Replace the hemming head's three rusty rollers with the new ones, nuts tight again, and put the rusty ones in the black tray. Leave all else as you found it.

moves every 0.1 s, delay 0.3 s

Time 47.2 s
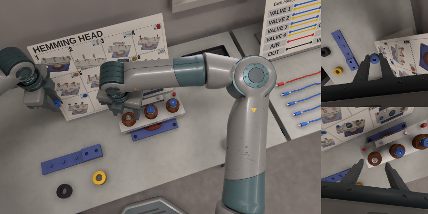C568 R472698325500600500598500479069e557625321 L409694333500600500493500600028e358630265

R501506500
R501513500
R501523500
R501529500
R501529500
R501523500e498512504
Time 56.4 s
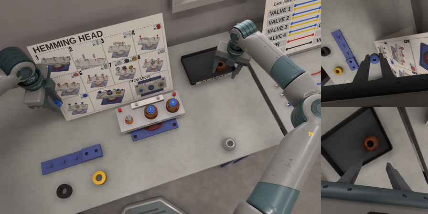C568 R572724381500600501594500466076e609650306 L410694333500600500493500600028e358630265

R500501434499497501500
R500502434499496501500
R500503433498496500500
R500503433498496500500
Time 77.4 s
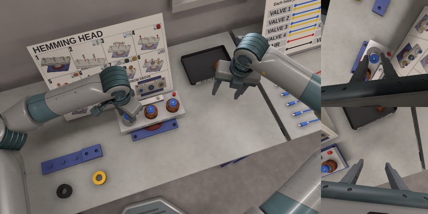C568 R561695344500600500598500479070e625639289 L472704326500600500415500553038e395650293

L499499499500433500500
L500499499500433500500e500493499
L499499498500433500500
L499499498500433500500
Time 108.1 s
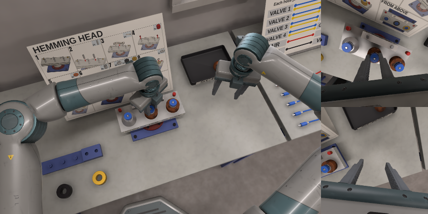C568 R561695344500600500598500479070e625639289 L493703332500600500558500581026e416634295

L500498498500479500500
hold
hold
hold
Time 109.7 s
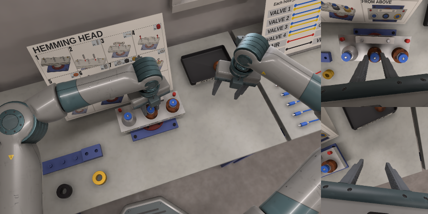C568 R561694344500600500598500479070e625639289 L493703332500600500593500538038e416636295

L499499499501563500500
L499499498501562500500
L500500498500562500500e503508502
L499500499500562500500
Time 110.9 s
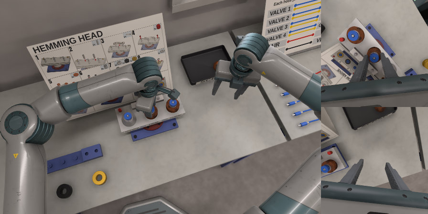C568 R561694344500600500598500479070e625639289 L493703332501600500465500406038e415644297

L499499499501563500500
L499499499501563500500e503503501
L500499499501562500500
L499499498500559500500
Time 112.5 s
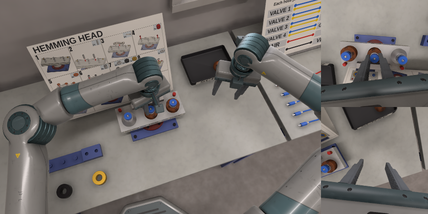C568 R561695344500600500598500479070e625639289 L493703332500600500419500441027e416646297

L498499498500434500500e503494500
L498499498500434500500
L498499498499434500500
L498499498499434500500e502493499
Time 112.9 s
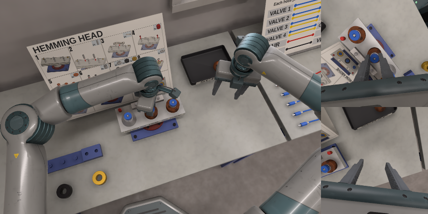C568 R561695344500600500598500479070e625639289 L493703332501600500498500400027e415644297

L498499498499434500500
L498499497499434500500
L498499497499434500500e503492499
L499499497499434500500
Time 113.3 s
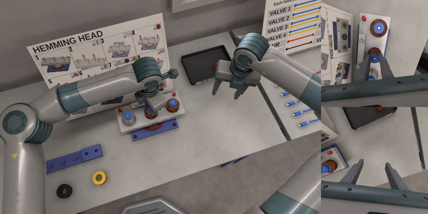C568 R561695344500600500598500479070e625639289 L493703332501600501564500423026e415642296

L499499497499434500500
L499499497499435500500e505491499
L499499497499435500500
L499499497499434500500
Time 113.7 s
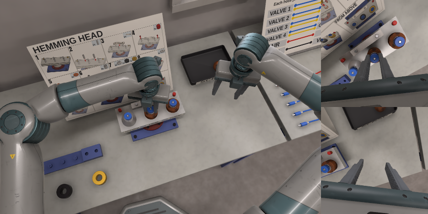C568 R561695344500600500598500479070e625639289 L493703332501600501600499495026e415639296

L499499497499434500500e504490498
L499499497499434500500
L500499497499434500500
L500499498500438500500
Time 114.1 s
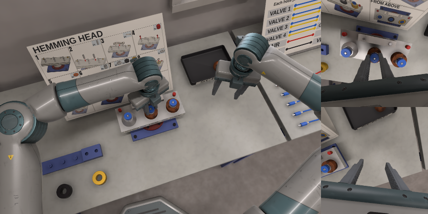C568 R561694344500600500598500479070e625639289 L493703332501600500572499569026e416635295

L500499498500457500500
L500499498500479500500
hold
L500499498500499500500
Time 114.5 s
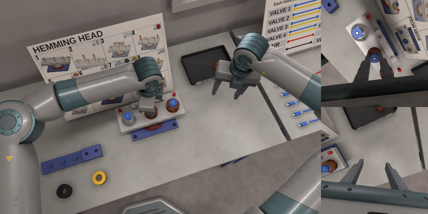C568 R561694344500600500598500479070e625639289 L493703332501600500502500600026e416631294

hold
L500499498500501500515
L500499498500508500511e502500500
L499499499500518500500
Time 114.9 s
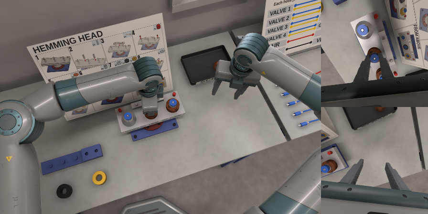C568 R561694344500600500598500479070e625639289 L493703332500600500492500600026e416630294

L499499499500534500500
L499499499500549500500
L499499499500559500500e501513504
L499499499500562500500
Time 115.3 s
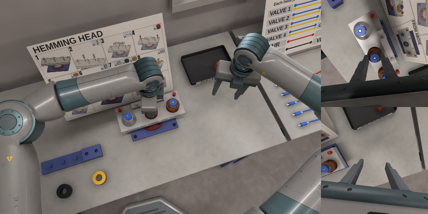C568 R561694344500600500598500479070e625639289 L493703332500600500505500600037e417630294

L499499499500563500500
L499500498500563500500e501512503
L499499498501563500500
L499499499501563500500
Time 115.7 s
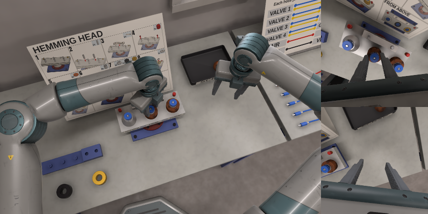C568 R561694344500600500598500479070e625639289 L493703332500600500569500572037e416634295

L499499498500563500500
L499500499500563500500e502509502
L499499499500563500500
L500499499501563500500
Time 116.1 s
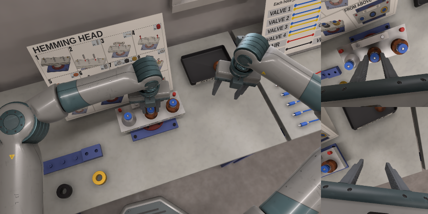C568 R561694344500600500598500479070e625639289 L493703332501600500600499503037e415638295

L500499498501563500500
L499500498501563500500e502508502
L499499498500562500500
L499499499500562500500
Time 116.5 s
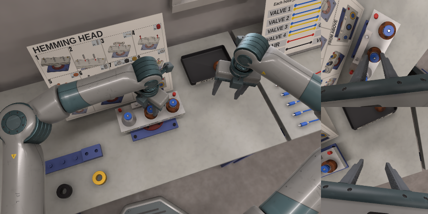C568 R561694344500600500598500479070e625639289 L493703332501600500573499431037e415641296

L500499499500563500500
L499499499501563500500e502505501
L499499499501563500500
L499499498501563500500
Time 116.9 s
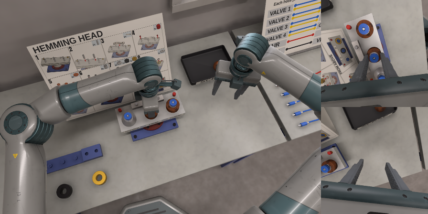C568 R561694344500600500598500479070e625639289 L493703332501600500504500400037e415644297

L499500498501563500500
L499500499501563500500e502505501
L499499499500563500500
L500499499500563500500
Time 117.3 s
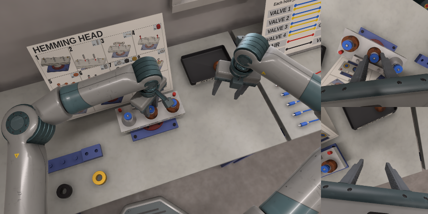C568 R561694344500600500598500479070e625639289 L493703332501600500432500426037e416646297

L500499498500563500500
L499499499501560500500e502504501
L499499499501546500500
L499499499500527500485
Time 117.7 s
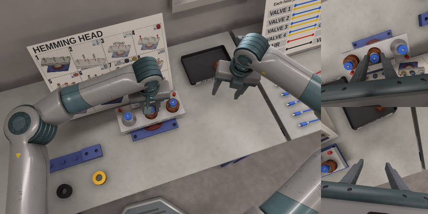C568 R561694344500600500598500479070e625639289 L493703332500600500400500495037e416647297

L499499498500492500500
L499499498500462500500
L499499498500442500500e502497500
L499499498500435499500
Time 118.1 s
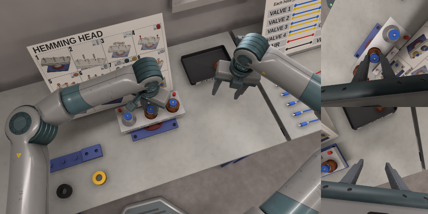C568 R561694344500600500598500479070e625639289 L493703332500600500409500541027e416648297

L499499498500434500494
L499499499500434500500e500496499
L499499498500434500500
L499499498500434500500
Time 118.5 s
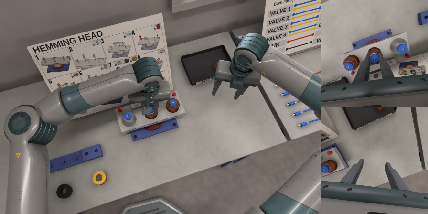C568 R561695344500600500598500479070e625639289 L493703332500600500402500478026e416648297

L499499498500434500500e501494499
L499499498500434500500
L499499498499434500500
L499499498499434500500e502494499
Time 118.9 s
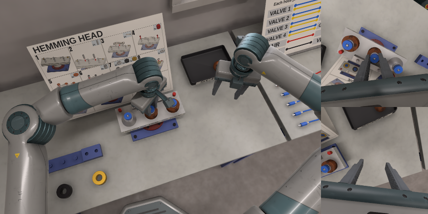C568 R561695344500600500598500479070e625639289 L493703332500600500449501414026e416646297

L499499498500434500500
L498499498500434500500
L498499498499434500500
L499499498499434499500e501493499
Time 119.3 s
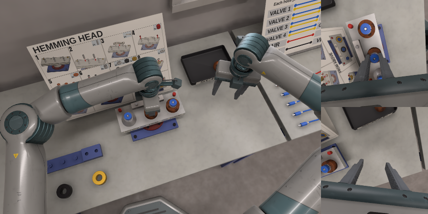C568 R561695344500600500598500479070e625639289 L493703332500600500528500404026e416644297

L499499497499434499500
L499499497500434500500
L499499497499434500500e502491498
L499499497499435500500
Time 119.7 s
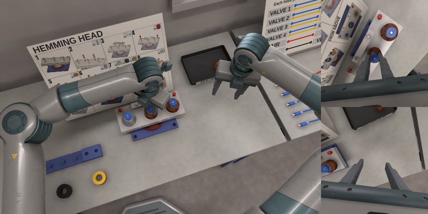C568 R561694344500600500598500479070e625639289 L493703332500600500589500455026e416641296

L499499497500435500500
L499499497500434500500
L499499497500434499500e502490498
L499499498500434499500
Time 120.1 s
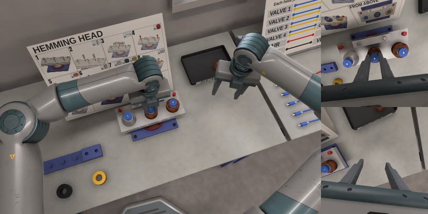C568 R561695344500600500598500479070e625639289 L493703332500600500590500543026e416636295

L499499498500434500500
L499498498500438500500
L500499498500457500500
L500499498500478500500
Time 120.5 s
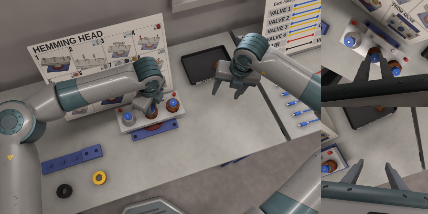C568 R561694344500600500598500479070e625639289 L493703332500600500540499592026e416633294

hold
hold
hold
L499499498500508500515e501501500
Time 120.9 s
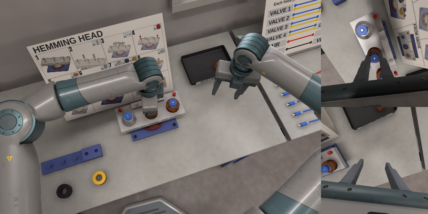C568 R561694344500600500598500479070e625639289 L493703332500600500492500600026e417631294

L499499498500518499512
L499498499500535500500
L499499499500550500500
L499499499500559500500e502512504
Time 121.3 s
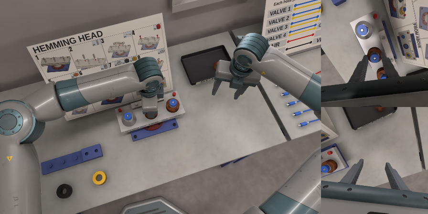C568 R561695344500600500598500479070e625639289 L493703332500600500497500600041e417631294

L500500499500562500500
L499499499500563500500
L499500498500563500500e501512503
L499499499501563500500
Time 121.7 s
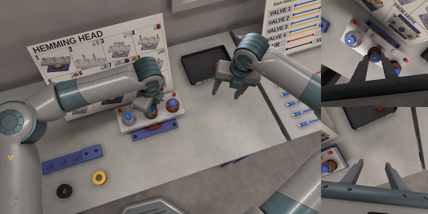C568 R561694344500600500598500479070e625639289 L493703332501600500554500584038e416634294

L499499498501563500500
L500499498500563500500
L499499499500563500500e502509502
L500499499500563500500
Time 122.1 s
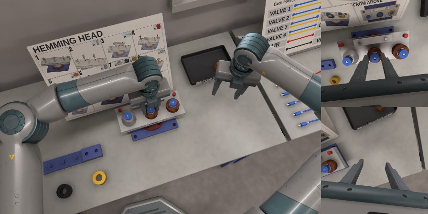C568 R561694344500600500598500479070e625639289 L493703332501600500598499522038e416637295

L499499499501563500500
L499500498501563500500
L499499498501563500500e501506501
L499500498500563500500
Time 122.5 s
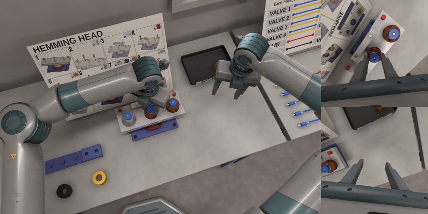C568 R561694344500600500598500479070e625639289 L493703332501600500584499446038e415641296

L499499499500563500500
L500499499500563500500
L500499499501563500500e502506501
L499499499501563500500
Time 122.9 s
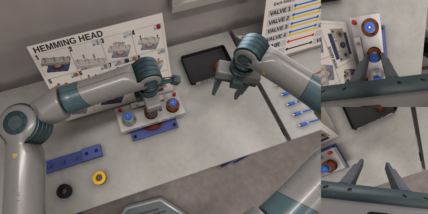C568 R561694344500600500598500479070e625639289 L493703332501600500513499401038e415644297

L499499498501563500500
L499499498501562500500
L499500499501563500500e502505501
L499500499500563500500
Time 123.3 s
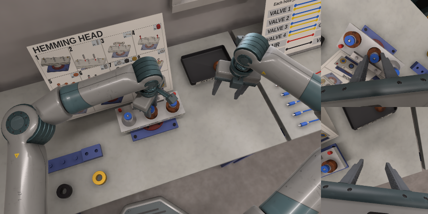C568 R561694344500600500598500479070e625639289 L493703332500600500447500415038e416645297

L499499499500563500500
L500499498500563500500
L499499499501560500500e503502501
L499499499501547500500
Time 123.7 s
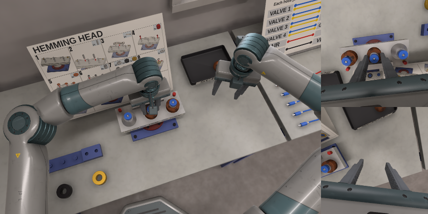C568 R561695344500600500598500479070e625639289 L493703332500600500403500477038e416647297

L499499499500527500484
L499499498500492500500
L500499498500461499500
L499499499500442500500
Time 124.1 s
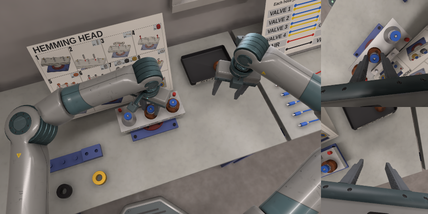C568 R561694344500600500598500479070e625639289 L493703332500600500409500542038e416648297

L499499499500436500500e500496499
L499499499500434500494
L499499499500434500500
L499499499500434500500e500495499
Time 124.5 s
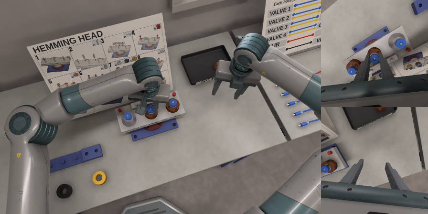C568 R561694344500600500598500479070e625639289 L493703332500600500400500499026e416648297

L499499499500434500500
L499499498500434500500
L499499498500434500500
L498499498500434500500e501494499
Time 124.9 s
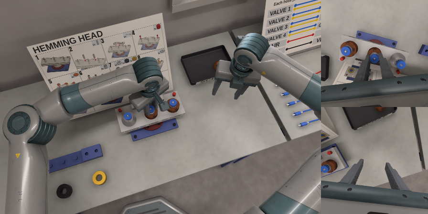C568 R561694344500600500598500479070e625639289 L493703332500600500432500427026e416646297

L498499498500434500500
L498499498500434500500
L498499498500434500500e501494499
L498499498499434500500
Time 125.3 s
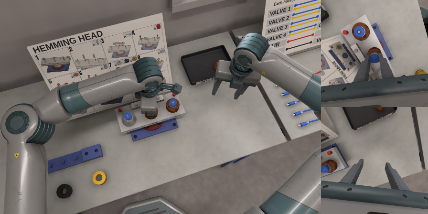C568 R561695344500600500598500479070e625639289 L493703332500600500507500400026e416645297

L499499498499434500500
L499499497500434500500e503492499
L499499497500434499500
L499499497500434499500
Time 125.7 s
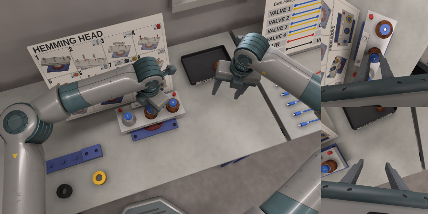C568 R561694344500600500598500479070e625639289 L493703332500600500578500437026e416642296

L499499497499434499500e502493499
L499499497499434500500
L499499497499434500500
L499499497500434500500e503490498
